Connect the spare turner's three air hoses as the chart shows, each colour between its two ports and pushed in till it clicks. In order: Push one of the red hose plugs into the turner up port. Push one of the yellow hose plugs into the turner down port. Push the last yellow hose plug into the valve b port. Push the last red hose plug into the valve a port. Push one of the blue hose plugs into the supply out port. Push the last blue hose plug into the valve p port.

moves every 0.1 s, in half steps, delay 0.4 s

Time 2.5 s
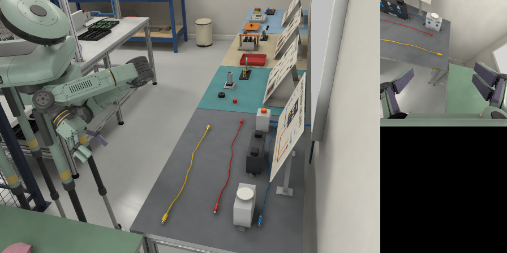C533 R408663464569564467482470406120e440624537

hold
B504499496
B513496487
B527491474
B539486462
B549483452
B555481446
B558480443
B558479442
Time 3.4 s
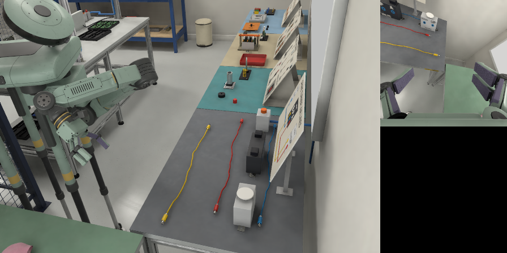C533 R411663457567564463477470407120e445624531

B555480446
B548482453
B538486462
B525492474
B513496487
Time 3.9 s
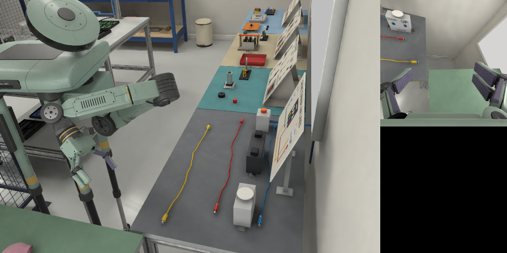C533 R419663432559564451461470413120e467624496

hold
hold
hold
hold
hold
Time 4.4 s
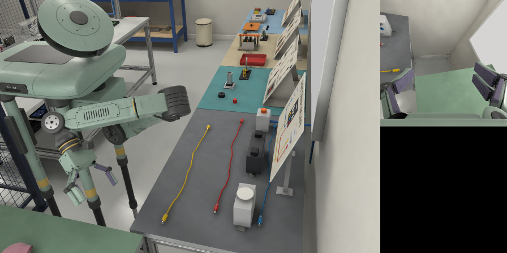C533 R422664414553564445451470418120e477624471

hold
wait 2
R500500493497500502500
R501498486493502504500e506502506
R502498476491504508500e510502513
R502496468486504511500e513504518
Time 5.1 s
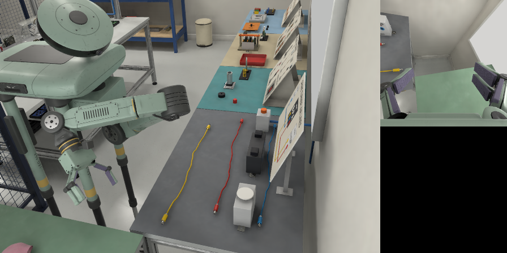C533 R422663414553564444451470418120e477624472

R503492458481504511500e516504518
R505486450476508514500e520506525
R506480445474510516500e526508531
R509474441470512516500e526510536
R510466435466516513500e528512539
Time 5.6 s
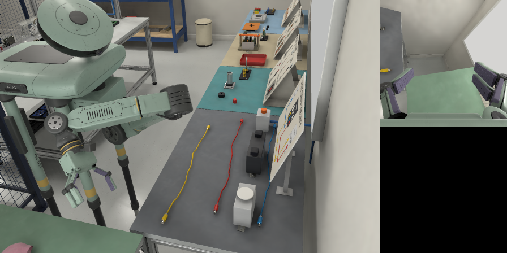C533 R422663408547562438451460423120e479625474

R513456436463518513500e530512545
R516446441460520510500e530512550
R518436445457524507500e531514556
R520430453457528503500e531516563
R519430465460530499500e529518567
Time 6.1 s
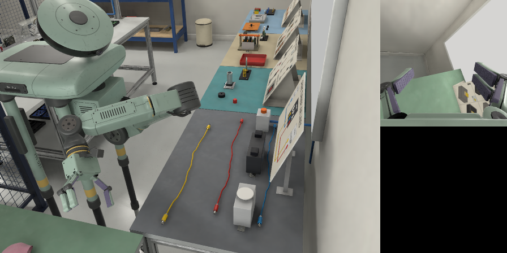C533 R424656392532549419451435442120e485626482

R518430480461532493500e526518571
R516432492461534486500e524518574
R516440507464536480500e522520578
R512456521468536475500e518520580
R513472534475536471500e515522582
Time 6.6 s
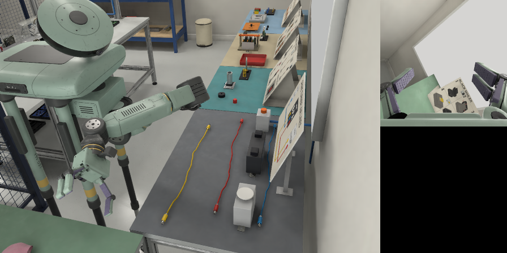C533 R429639380510516402444419481120e492629496

R517490544482534466500e510524583
R526508550489530462500e505526586
R536526555497526460500e499526587
R550542559503522458500e493524589
R564558564509518457500e488524592
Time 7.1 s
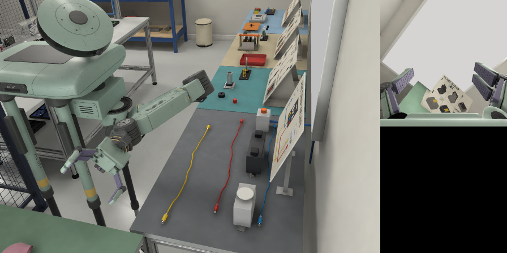C533 R433627384478491403429433522120e496633517

R576572568517512459500e481524589
R590582576525506459500e475524590
R600588580528500462500e469520584
R606590586534496463500e466516579
R609590591536492467500e463516574
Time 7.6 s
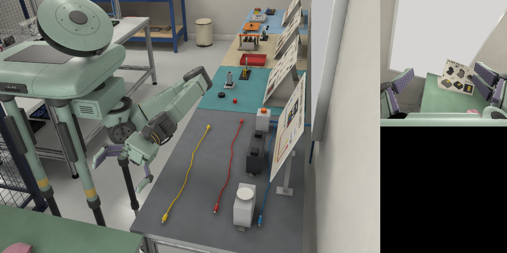C533 R445637400458505410415463538120e496639540

R614590599540486469500e460514569
R606582602540484473500e460512562
R603576608540482478500e459508555
R595568606538482482500e462508549
R583558602535482484500e464506541
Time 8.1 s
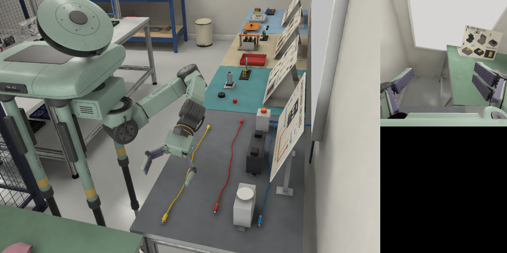C533 R472660423468542415405484528120e488646563

R571548595532482488500e467502534
R559538586527482491500e469502530
R548532576524484493500e476502522
R536524563520488495500e482502516
R524516544514492496500e487500510
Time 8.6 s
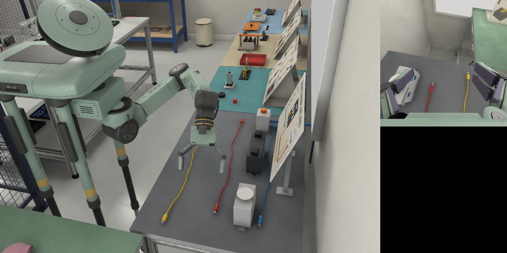C533 R497679451490571430401495509120e477651577

R513508522508494498500e493496504
R506504510e497498502
hold
hold
hold
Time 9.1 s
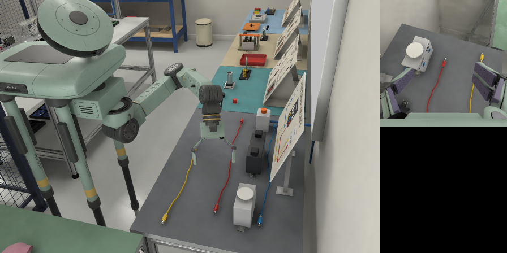C533 R507685467501582442400500497120e471653583

hold
R501512495504504500460
R504526491512510500460
R505544485516516500460
R507554481521520499460
R508562479525522499460
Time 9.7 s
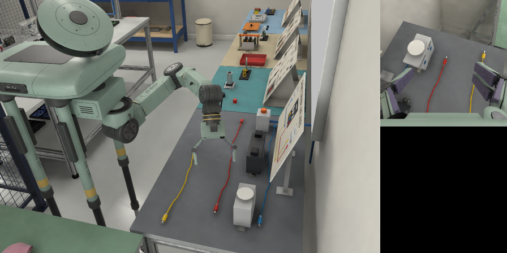C533 R508686468502583444400500497120e471652584

R509566476526522496460
R509566476526522493460
R509560480525520494460
R508546486519516496460
R504532488511512496500
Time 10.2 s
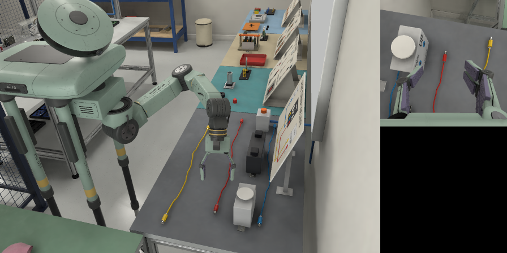C533 R510699463494591460401499514084e481651574

R501516495507506496500
hold
R500500500500500500500
hold
hold
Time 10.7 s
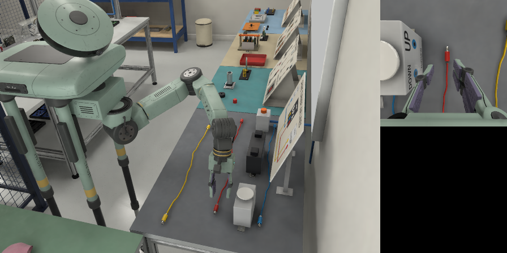C533 R512712458493597477404500529039e490649560

R496504498
R493506497
R492508495
R494506494500498500500
R494506494
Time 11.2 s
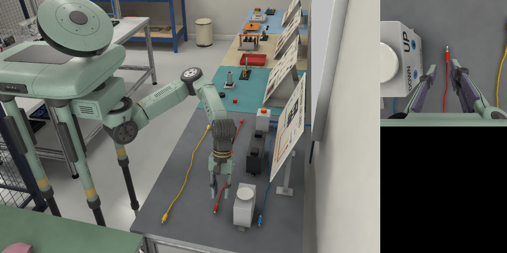C533 R511712458493597477404500529031e491649559

R494508494
R494508494
R495508496
R493510497
R493510497
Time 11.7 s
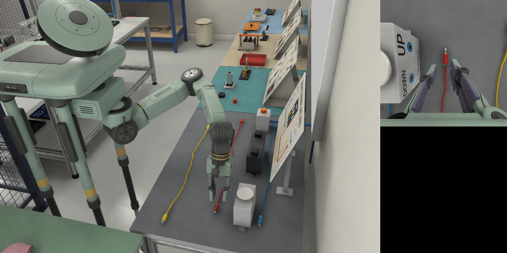C533 R510714457493597477404500528031e491649559

R496510498500498500500
R499510498
R499512498
R499512498
R499510498
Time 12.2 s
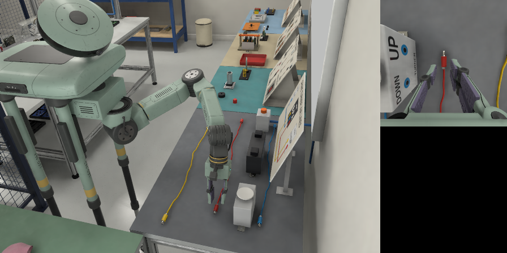C533 R508717456493597477404500528031e492650558

R500510500
R500508500
R500508500
R500506500
R501506502
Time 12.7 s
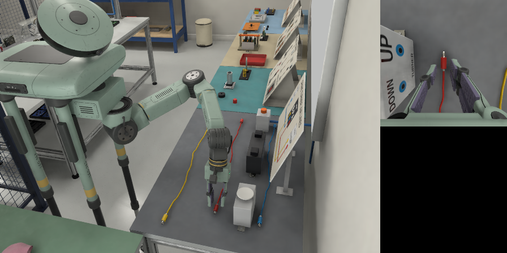C533 R508720455494597477404500527031e492651557

R501506502
R500506500
R500506500
R500500500
hold
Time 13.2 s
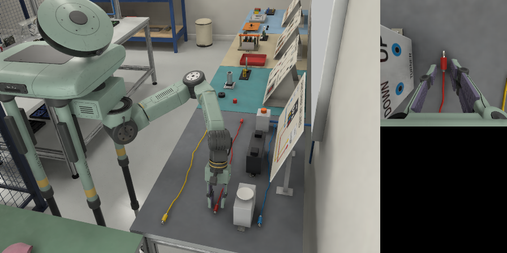C533 R508722456494597477404500527031e493652557

hold
hold
hold
hold
R498500501500500500469
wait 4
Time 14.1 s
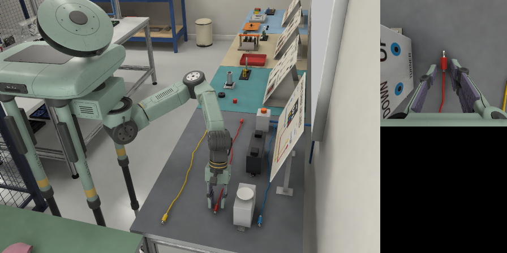C533 R508722456494597477404500527031e493652558

hold
hold
hold
hold
hold
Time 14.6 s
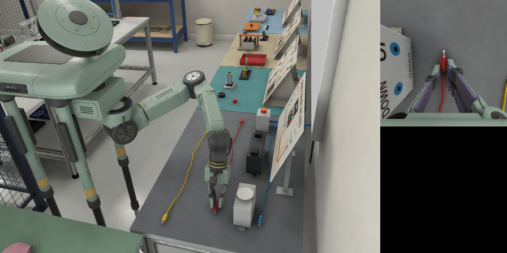C533 R508722456494597477404500527013e493652558

R501486502498498501500
R500474504494492501500
R500470504489482502500
R499472503483474503500
R498472501480468502500
R497472502480466502500
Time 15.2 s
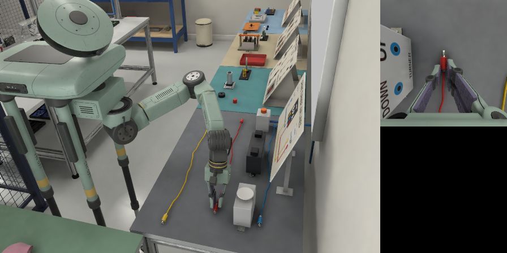C533 R508722456493597477404500527013e492652558

R493474500479466501500
R492476498481466500500
R491474496483464499500
R489476497486462497500
R485478495489462497500e478472511
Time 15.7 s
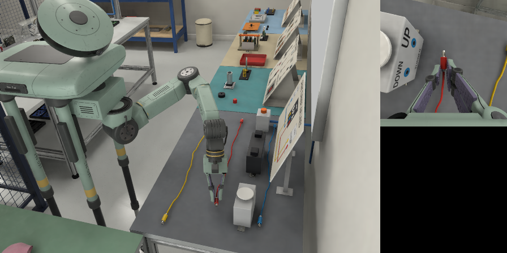C533 R507713457499593462400500503013e486651568

R482480494492462498500e491490505
R484482493495462499500e502498496
R485486490497462499500e514498480
R483488487501460502500e527496463
R485494483505460504500e540498450
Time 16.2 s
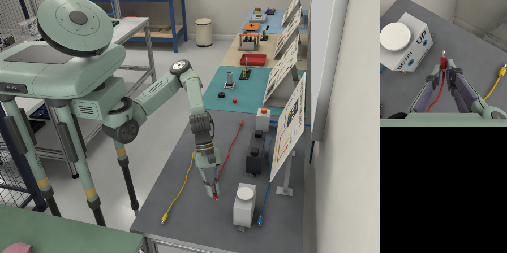C533 R505707456516586452405500469013e478645574

R491502482509462506500e546498437
R499512479510462508500e551508430
R505516481511464510500e542502430
R506518482510464513500
R510516485511464514500
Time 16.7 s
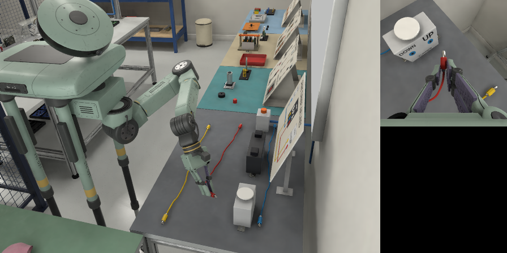C533 R500703453532586460422500438013e483645568

R512518486510464517500
R514516489509468518500
R515516491509470518500
R516514492506476513500
R515510493502486508500
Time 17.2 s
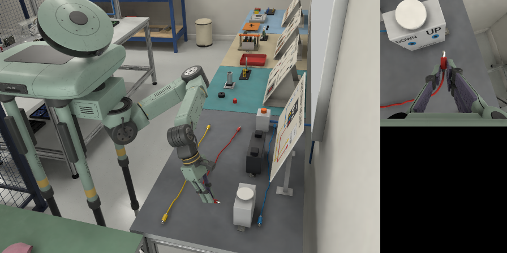C533 R501707448533592480447500415013e493643550

R511506498502494503500
R504502500501498502500
hold
hold
R513498494500498500500
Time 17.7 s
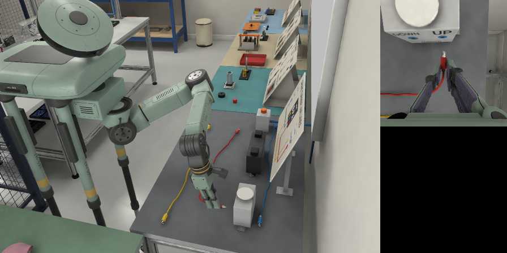C533 R505711446523597492469500405013e497644540

R527500491
R527500491
R519500496
R514500496
R514500496499500498500
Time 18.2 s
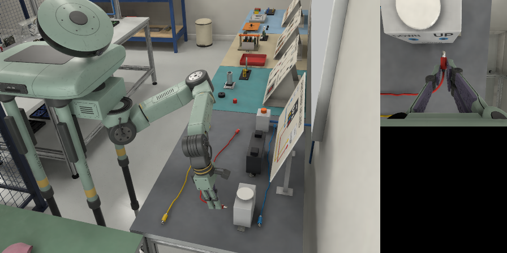C533 R507711445523597493470500404013e497644539

R516500495
R516500495
R517500494498500497500
R517502494
R517502494499500494500
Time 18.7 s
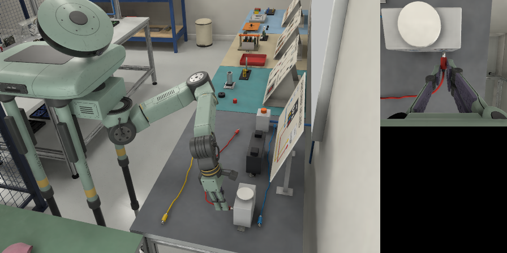C533 R512711444523597493471500404013e498645538

R520502495
R522502494
R519500496
hold
hold
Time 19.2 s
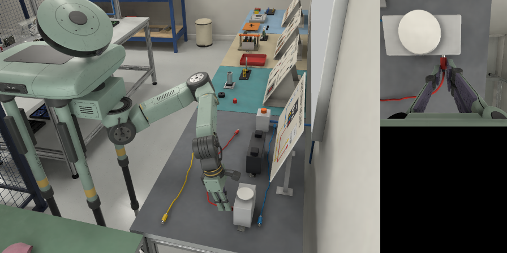C533 R514711443523597493471500404013e498645537

R506500499498498497500
R498498501498498501500
R497498502
hold
hold
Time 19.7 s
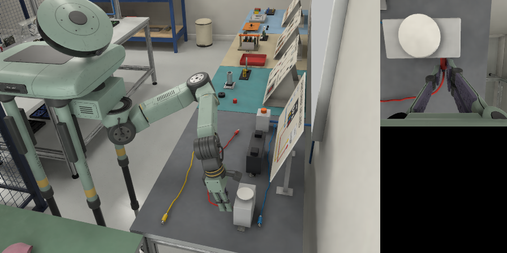C533 R515711443523597493470500404013e499645537

R500498500500500500500
hold
hold
hold
R498500501500500500517
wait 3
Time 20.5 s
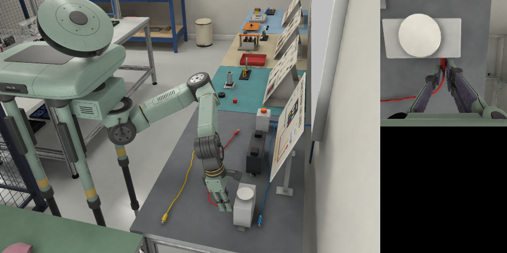C533 R515711443523597492471499404013e499645537

hold
hold
R496494500
R488480503502502499500
R480470505500506496500
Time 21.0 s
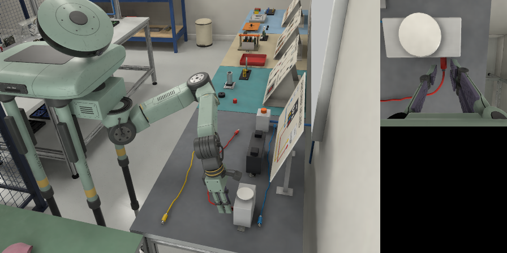C533 R515711443523597492471499404030e498645538

R478468506496516489500e496508524
R475470506492526484500e497524534
R475472506491530482500e492516537
R471474506491532482500
R468476505491532482500
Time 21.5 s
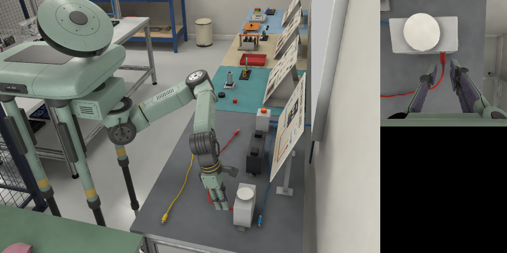C533 R512707443525596491467500405030e497643538

R465480505491532485500
R464484506489534486500
R463490504488534488500
R459494506490536492500
R459498506491536494500e481526546
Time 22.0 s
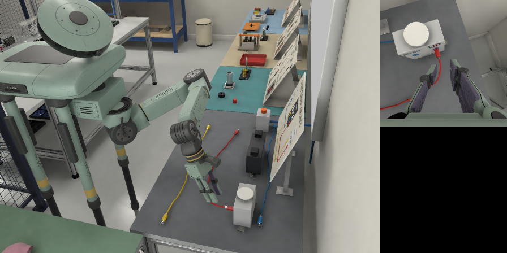C533 R505700445536590475442501418030e495646549

R459500506492536495500e479522546
R458502504496536498500e484526540
R459506506498538501500e487534529
R459510506502538503500
R460510508507538503500
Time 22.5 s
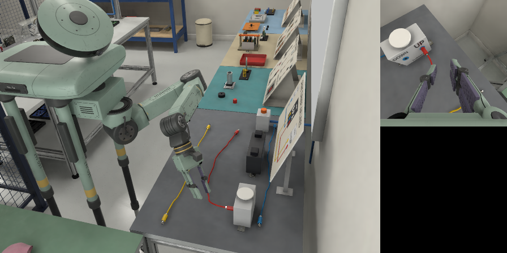C533 R494697446533583456419500441030e490652561

R459510509509536504500
R459510509512536504500
R460512508514534503500
R460512508517534501500
R460514508519534500500
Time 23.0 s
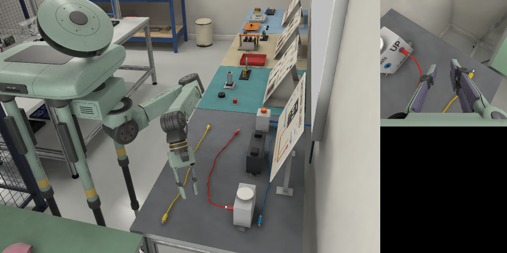C533 R483699448515584449404501473030e487659568

R461514509521532499500
R461514509521532499500
R463514508521530499500
R467512508520526498500
R475510506515520498500
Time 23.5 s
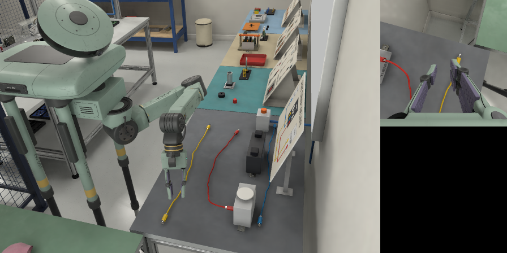C533 R472703451499591459400501504030e490660564

R484506505511514498500
hold
R498500501
hold
hold
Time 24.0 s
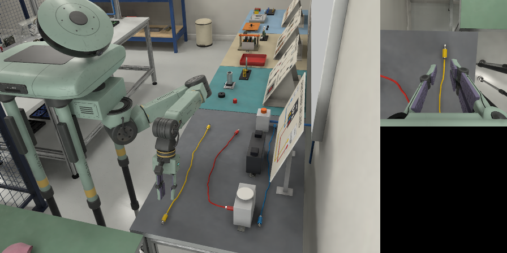C533 R463706453493597476404500528030e495655554

R498514489
R496528481
R493544474
R493554474
R496550481499502498500
R497540490
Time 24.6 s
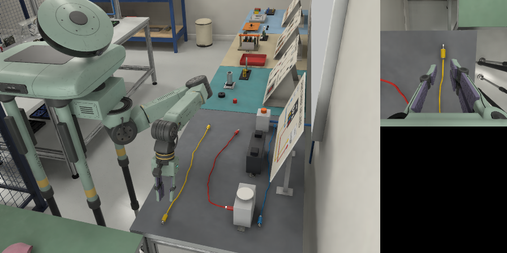C533 R463708452493597477404500529030e496654552

R498530497
R499524498
R500512500
hold
R500502500500500500470
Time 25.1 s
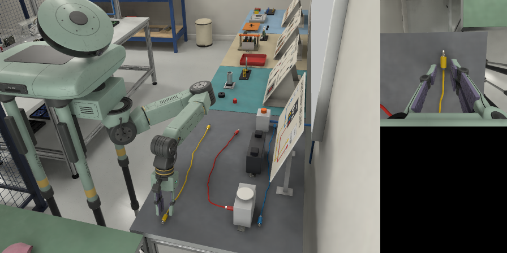C533 R461720447493597477405500530030e500658545

hold
hold
hold
hold
hold
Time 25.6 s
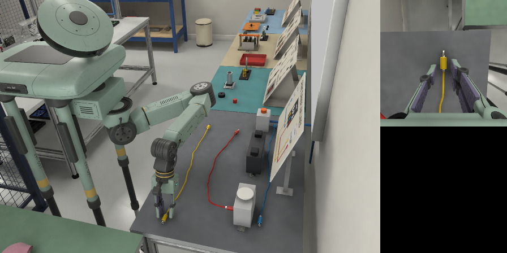C533 R461722447493597477405500530029e500659544

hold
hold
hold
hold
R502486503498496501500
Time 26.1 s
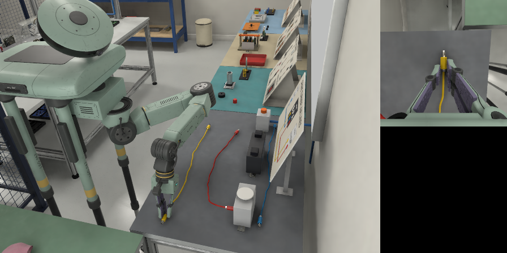C533 R461722447493597477405500530013e500659544

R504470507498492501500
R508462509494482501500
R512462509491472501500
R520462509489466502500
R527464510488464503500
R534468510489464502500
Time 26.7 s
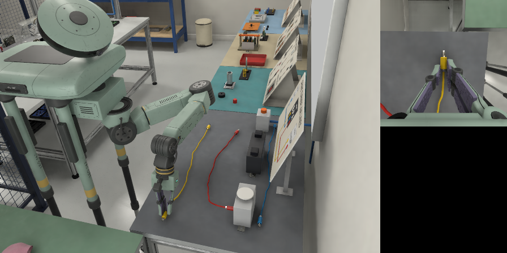C533 R462718447494597475403500526013e499658546

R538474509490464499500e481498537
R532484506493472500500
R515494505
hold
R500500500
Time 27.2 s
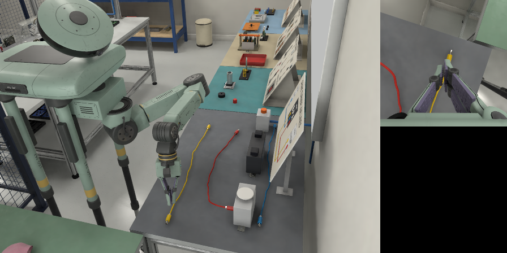C533 R469709450502594465400500494000e493655557

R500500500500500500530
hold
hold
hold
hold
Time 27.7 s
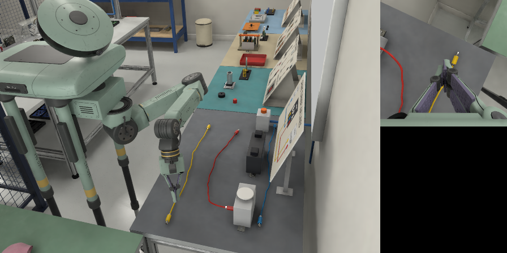C533 R472707451505593463401500485000e492655561

hold
hold
R498500501503506501500
R494498501504512500500
R488498503507522500500
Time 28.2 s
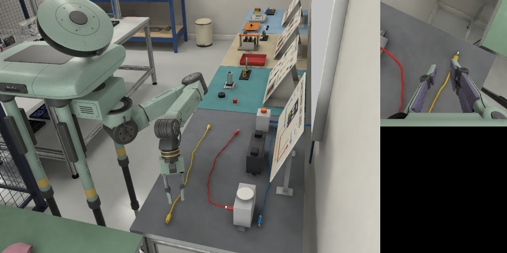C533 R472707451505593463401500485030e492655561

R481496504510530501500
R481496504512534500500
R481498504513532499500
R484498505511526498500
R489498502508520498500
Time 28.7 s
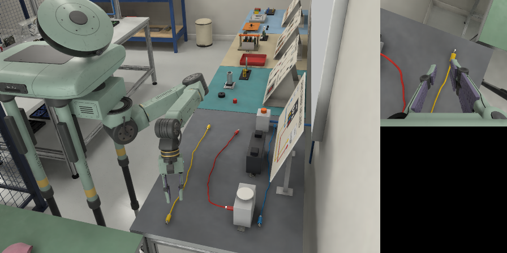C533 R470707452501594467400500497030e492655560

R494498501504512500500
hold
hold
R499512491
R498528480
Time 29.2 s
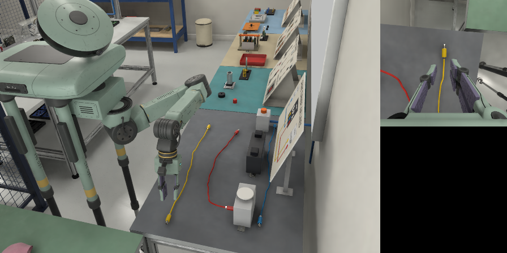C533 R466706452495597476402500521030e495654554

R496544474
R493554474
R496550481
R497542490
R498530497
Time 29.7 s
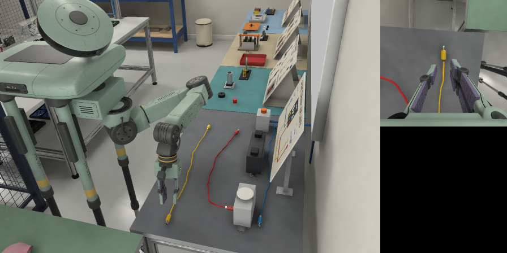C533 R466710450494597476402500522030e497655551

R499522498
R500512500
hold
hold
R500504500500500500470
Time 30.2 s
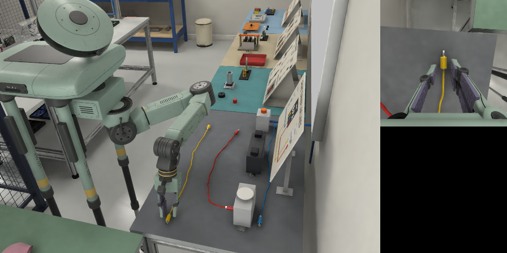C533 R465721446495597476402500522030e500658546

hold
hold
hold
R504502500
hold
hold
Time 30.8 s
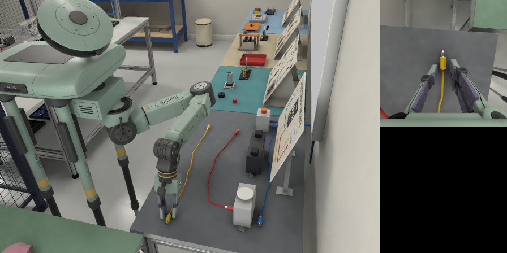C533 R464722446494597477402499522024e500659545

hold
hold
hold
R504486502499496498500
R506470506497492499500
